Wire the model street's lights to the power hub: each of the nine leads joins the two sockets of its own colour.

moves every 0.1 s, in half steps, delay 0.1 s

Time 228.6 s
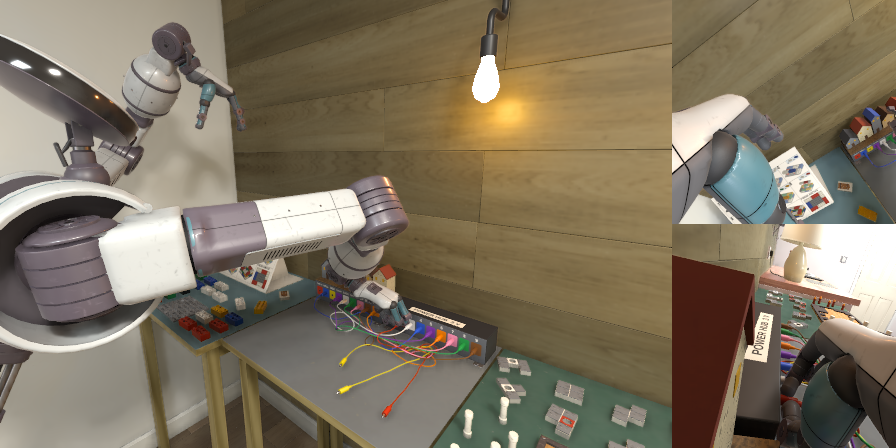C513 R545635488543590500556473421000t519545633i527568636m509556578e517531419 L408480527501600501432501427119t521514652i530370654m506370654e313502545

R504500504t503507497i501492495
R500500500t499500500i499500500
R497500497t500499500
R497502497t500499500i500501500
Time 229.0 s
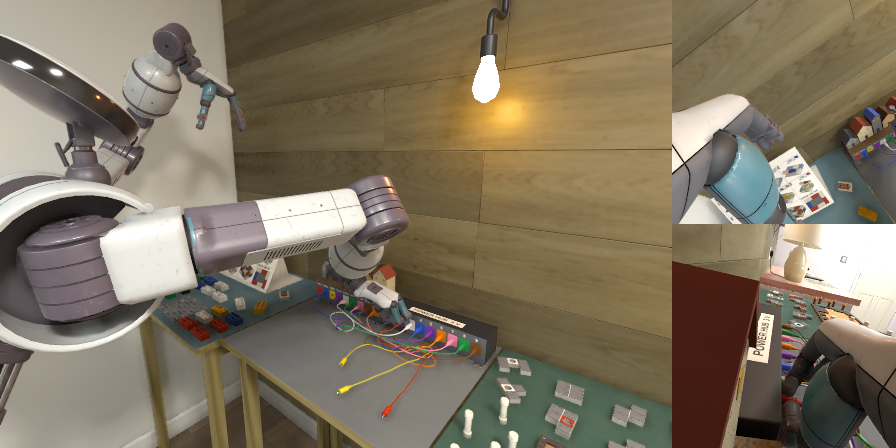C513 R545635489544590500556474421000t518544633i527569636m509556578e517531419 L408480527501600501432501427119t521514652i530370654m506370654e313502545

R495502494t500499500i500501500
R488502487503496500500t500498500i500502500
R484502480507488499500t500496500i500503500
R484504474516478499500i499503500
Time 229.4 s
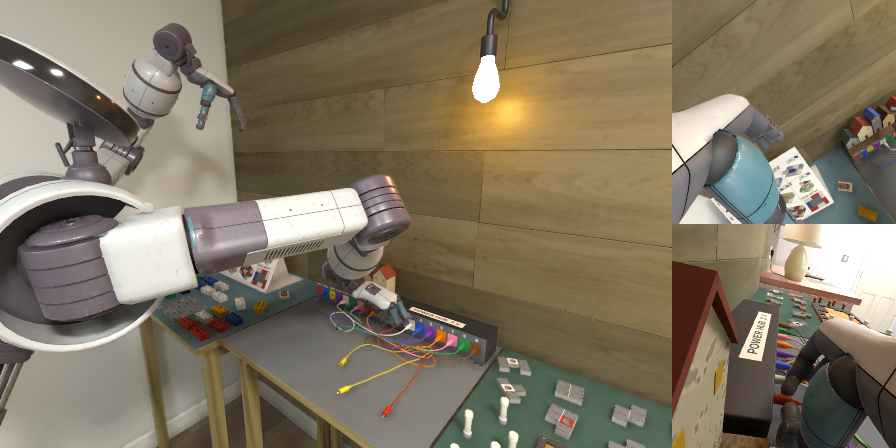C513 R543635487543590502557475422001t519542633i527571636m509556578e517531417 L408480527501600500432501427119t521514652i530370654m506370654e313502545

R487504477520472501500t500499500m500500501
R491508481521470502500t503502500i500502499m500499506
R495506488518476502500t504503500i500501499m500500507e523500440
Rt504502500m500500507e514506462
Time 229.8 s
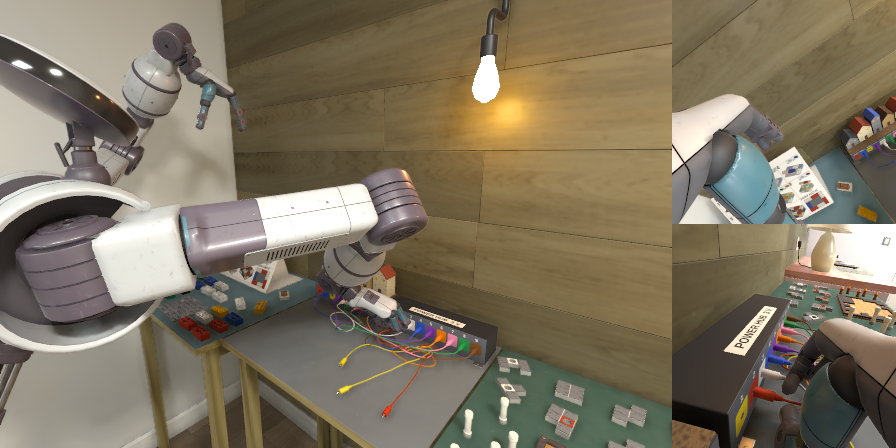C513 R540636484541588522571484432003t520541633i527574636m509555582e522527406 L408480527501600501432501427119t521514652i530370654m506370654e313502545

Rm500500507
R500502503t502500500m500499506
Rm500499505
R500500500
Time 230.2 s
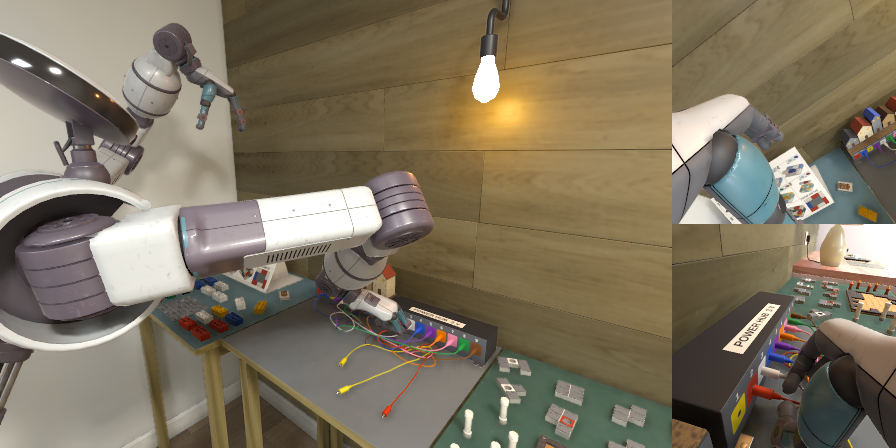C513 R540636484540588526573487433002t524542633i527574635m509555590e524528401 L408480527501600501432501427119t521514652i530370654m506370654e312501545

hold
R501496501m500500501
R504494504
R504494504
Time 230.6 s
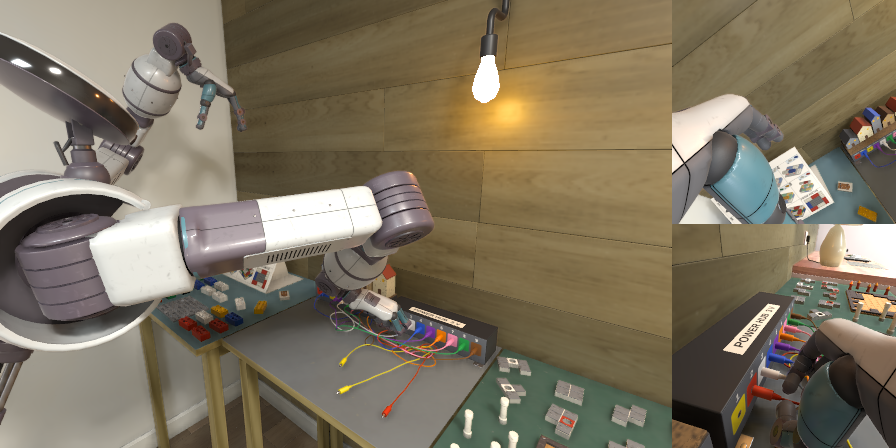C513 R540636484540588526573487433001t524542633i527574635m509554592e524528401 L408480527501600501432501427119t521514652i530370654m506370654e312501545

hold
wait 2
Rt500503500i500496500
Rt500505500i501495500
Ri501495500
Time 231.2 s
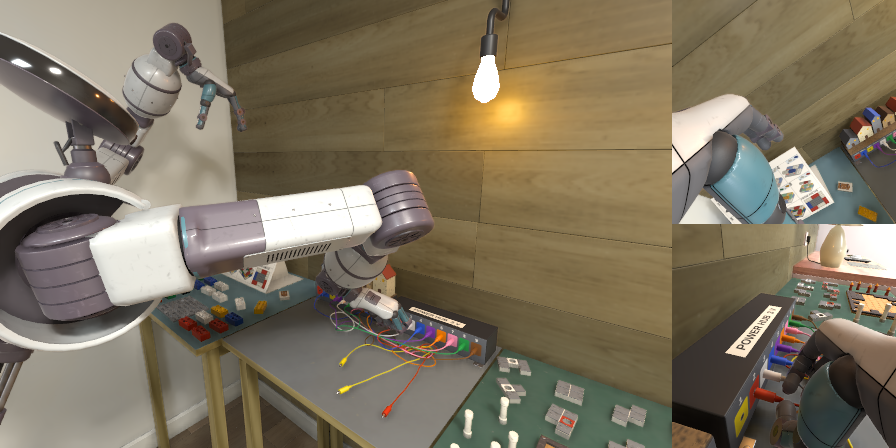C513 R541635484540588526573487433000t524544633i527573636m509554593e524528401 L408480527501600501432501427119t521514652i530370654m506370654e312501545

Rt500504500i501495500
Rt500503500i500495500
Rt500503500i500495499
Rt500501499i500498499
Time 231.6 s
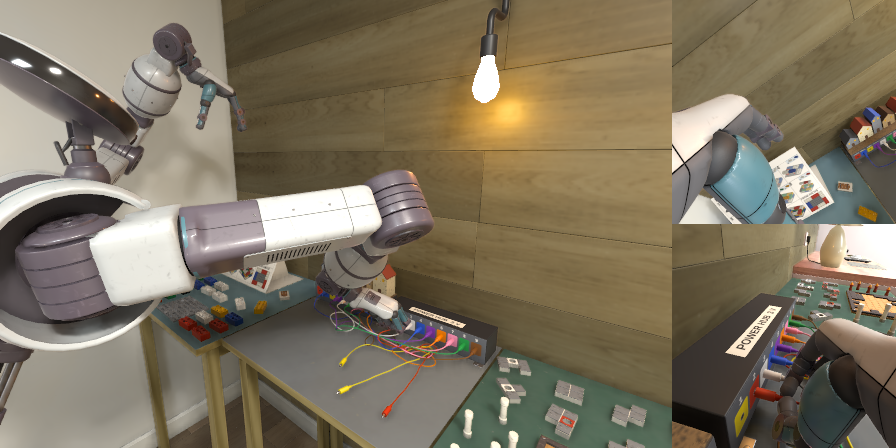C513 R541635484540588526573487433000t524548633i528567636m509554593e524528401 L408480527501600501432501427119t521514652i530370654m506370654e312501545

R500500500t501508496i501492495m500500497
Rt501505497i501495497m500499496
R501500501t501504498i501496498
R503500503m500500497
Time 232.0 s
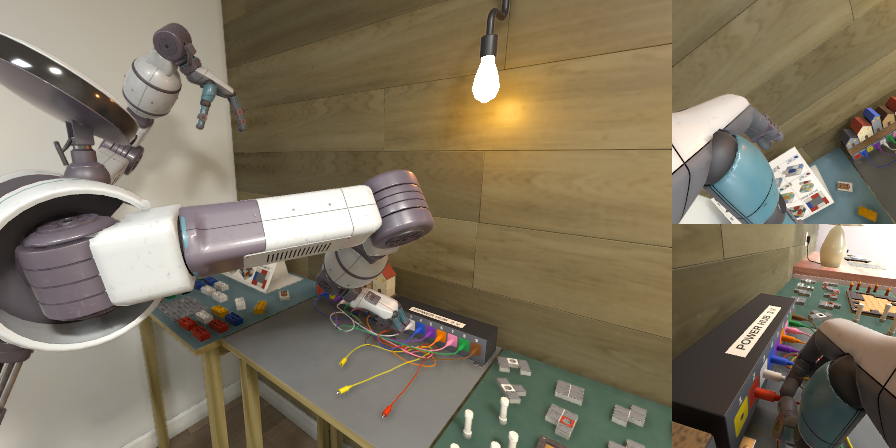C513 R541635484540588526573487433000t524548633i528566635m509554590e524528401 L408480527501600501432501427119t521514652i530370654m506370654e312501545

R505500506t501505498i501495498
R507500510t501506497i501494497m500501498
R508500512
R507500510t502507497m500500498
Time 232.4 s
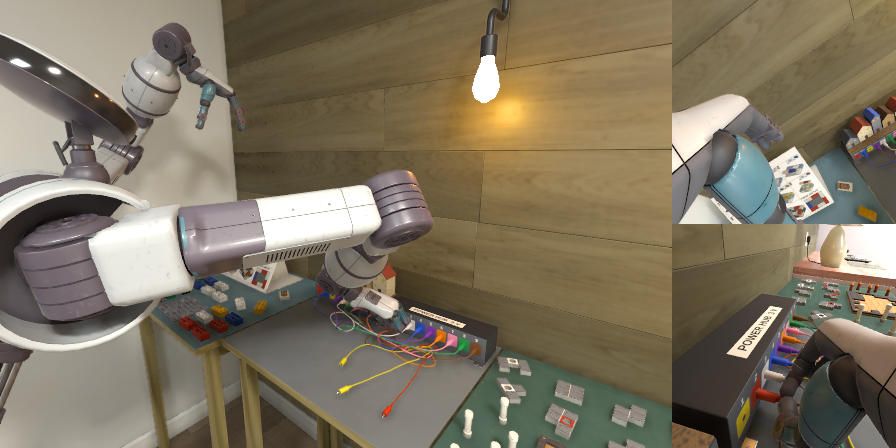C513 R541635485540588526573487433000t523547633i528567636m509554587e524528402 L408480527501600501432501427119t521514652i530370654m506370654e312501545

R508500512i502492496m500500498
R511500512t502508496i502492495m500500498
hold
Rt502509495i501491494m500500498
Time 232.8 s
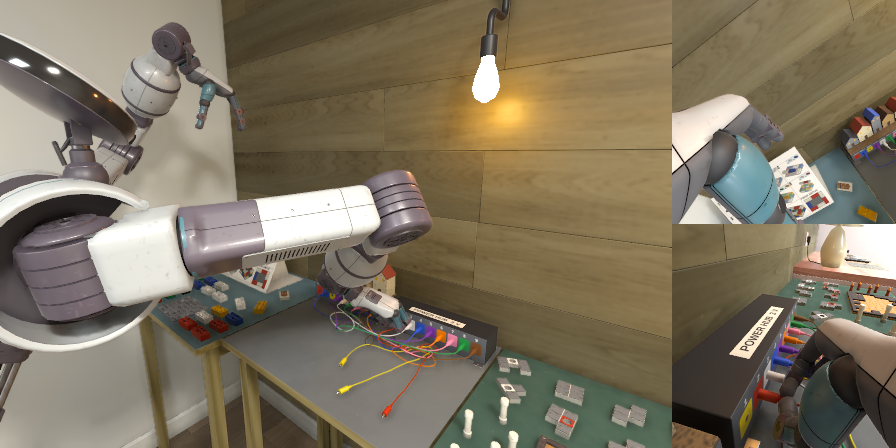C513 R541635485540588526573487433000t523547633i528567636m509555585e524528402 L408480526501600501432501427119t521514652i530370654m506370654e312501545

hold
Rt502510495i502489494
R507502507t501505498i501494498
R503500503t500500501i500499500m500500501
R501500499t500499500i500501500
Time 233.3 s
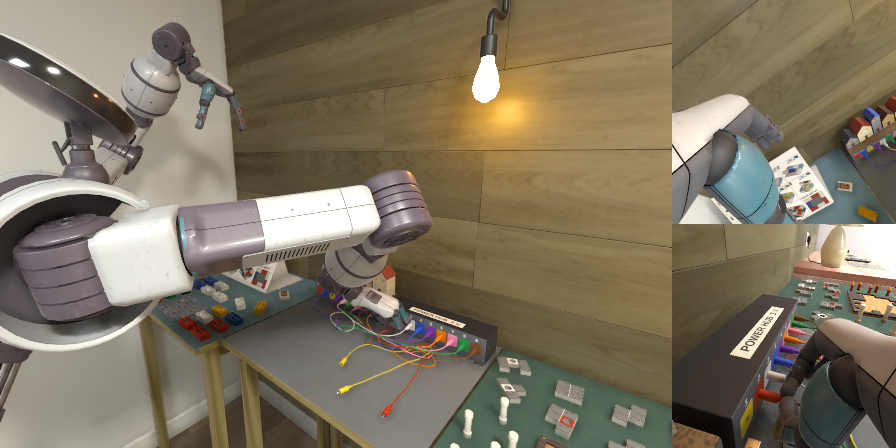C513 R541635485540588526573487433000t523548633i527567636m509555583e524528402 L408480526501600501432501427119t521514652i530370654m506370654e312501545

hold
Rt500498500i500502500
R500500500t500498500i500502500
R499500499t500494500i499507500
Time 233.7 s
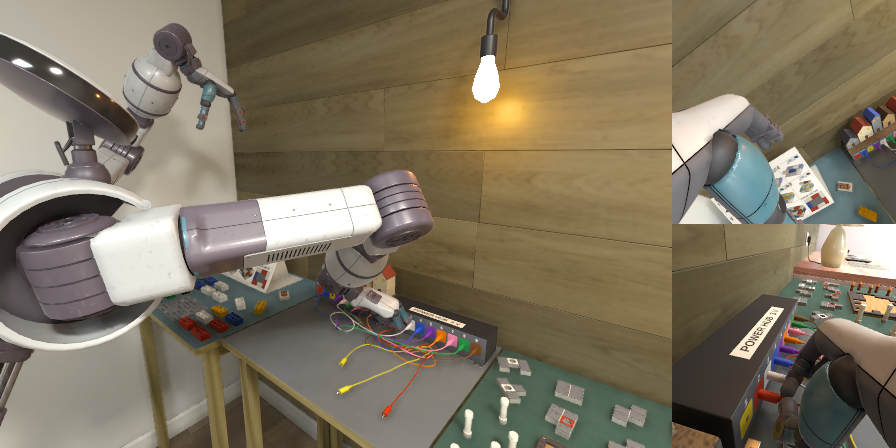C513 R542635485540588526573487433000t523547633i528568635m509555584e524528401 L408480527501600501432501427119t521514652i530370654m506370654e312501545

Rt501494500i499508500m500500504
R499502499t501496500i499506500m500500506
Rt501499500m500500507
hold
